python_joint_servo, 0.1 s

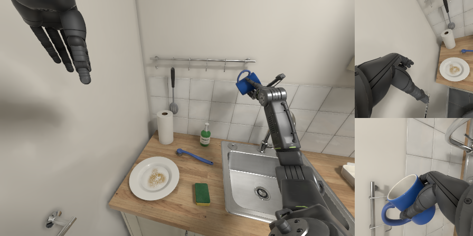R joints 23 58 30 85 27 -53 141, 512 -722 472, 95 -18 25, 1 -79 -61, 71, tips 12 -7 104, 17 77 105, 3 77 105, -10 77 102, -23 74 92. L joints 165 6 -116 79 -49 81 -120, 410 -39 619, 0 0 -100, -100 0 0, 81, tips 13 10 103, 18 -89 104, 3 -90 105, -11 -90 102, -24 -88 86. Torso joints 878. Camera 131 -51 663, 74 -45 -50, -52 -85 0
right.servo_j([0.393, 1.016, 0.526, 1.475, 0.477, -0.924, 2.457])
right.gripper.move(0.071)
right.move_thumb(0.012, -0.007, 0.104)
right.move_index(0.017, 0.077, 0.105)
right.move_middle(0.003, 0.077, 0.105)
right.move_ring(-0.010, 0.077, 0.102)
right.move_little(-0.023, 0.074, 0.092)
left.servo_j([2.878, 0.112, -2.022, 1.383, -0.849, 1.406, -2.087])
left.gripper.move(0.081)
left.move_thumb(0.013, 0.010, 0.103)
left.move_index(0.018, -0.089, 0.104)
left.move_middle(0.003, -0.090, 0.105)
left.move_ring(-0.011, -0.090, 0.102)
left.move_little(-0.024, -0.088, 0.086)
torso.move(0.878)

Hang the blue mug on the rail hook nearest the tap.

right.servo_j([0.431, 1.040, 0.494, 1.461, 0.472, -0.962, 2.490])
right.gripper.move(0.056)
right.move_thumb(0.013, 0.027, 0.105)
right.move_index(0.017, 0.054, 0.104)
right.move_middle(0.004, 0.065, 0.104)
right.move_ring(-0.009, 0.070, 0.102)
right.move_little(-0.023, 0.073, 0.092)
left.servo_j([2.878, 0.112, -2.022, 1.382, -0.848, 1.408, -2.088])
